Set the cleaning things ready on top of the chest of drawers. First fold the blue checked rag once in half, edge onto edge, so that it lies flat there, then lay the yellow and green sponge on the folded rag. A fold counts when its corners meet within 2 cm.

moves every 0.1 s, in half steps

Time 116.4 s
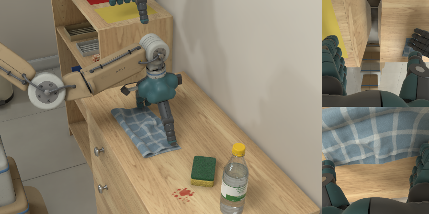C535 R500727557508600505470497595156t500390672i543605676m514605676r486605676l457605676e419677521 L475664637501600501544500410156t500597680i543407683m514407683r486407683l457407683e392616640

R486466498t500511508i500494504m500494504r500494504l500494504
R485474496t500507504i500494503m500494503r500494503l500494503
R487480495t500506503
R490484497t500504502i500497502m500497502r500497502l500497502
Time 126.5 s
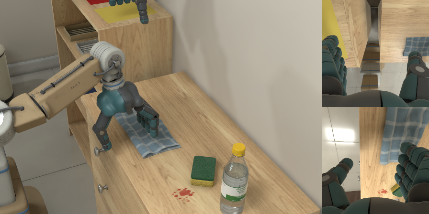C535 R477715522516599505584484552110t500431681i543566684m514566684r486566684l457566684e399669473 L475664637501600501544500410156t500597680i543407683m514407683r486407683l457407683e392616641

R563476473490472485500
R575480467490472483500
R578482463488470483500
R580482463488470481500
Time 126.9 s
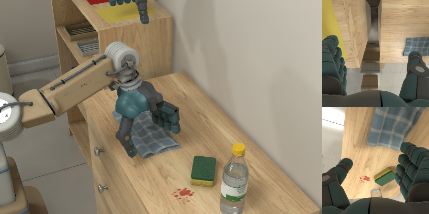C535 R494712515526597502568480571111t500430681i543567684m514567684r486567684l457567684e404666475 L475664637501600501544500410156t500597680i543407683m514407683r486407683l457407683e392616641

R577484465490470481500
R573486466490470481500
R569490466488472479500
R569496466490474481500
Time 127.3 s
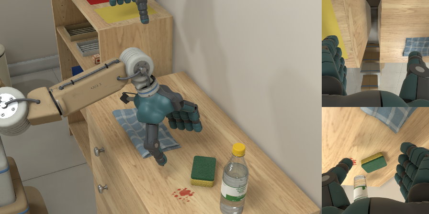C535 R511710507538593502547479585111t500430681i543567684m514567684r486567684l457567684e408663477 L475664637501600501544500410156t500597680i543407683m514407683r486407683l457407683e392616641

R571504466492478485500
R570510464492482487500
R559514469493486489500
R547512475495488491500
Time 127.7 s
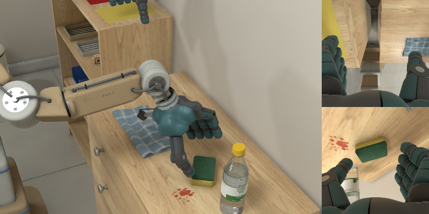C535 R526713499544590504534480592111t500430681i543567684m514567684r486567684l457567684e414662482 L476664637501600501544500410156t500597680i543407683m514407683r486407683l457407683e392616641

R532508480495492492500
R519506488497494494500
R508504495
hold
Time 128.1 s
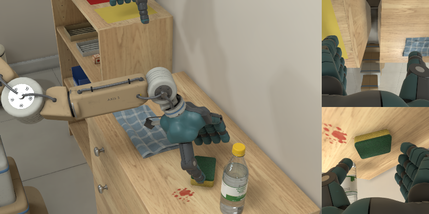C535 R531715497546589504529480593111t500430681i543567684m514567684r486567684l457567684e417661485 L476664637501600501544500410156t500597680i543407683m514407683r486407683l457407683e392616641

hold
hold
R502508502498502498500
R508522503
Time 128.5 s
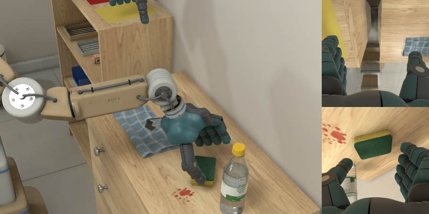C535 R532717497547588503530481593111t500430681i543567684m514567684r486567684l457567684e417661486 L475664637501600501544500410156t500597680i543407683m514407683r486407683l457407683e392616641

R509532505
R504532504500500498500
R498526500
R494516501
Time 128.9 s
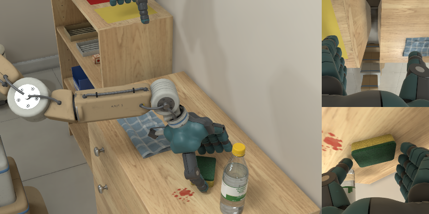C535 R534724497547588503530481593111t500430681i543567684m514567684r486567684l457567684e418664490 L476664637501600501544500410156t500597680i543407683m514407683r486407683l457407683e392616641

R494506501
hold
hold
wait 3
R494492501
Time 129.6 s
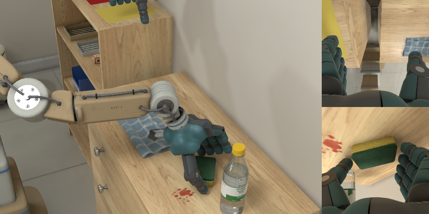C535 R533725497547588503530481593111t500430681i543567684m514567684r486567684l457567684e418664491 L476664637501600501544500410156t500597680i543407683m514407683r486407683l457407683e392616641

hold
R494492501
hold
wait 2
R496496500t500505500i500494500m500494500r500494500l500494500
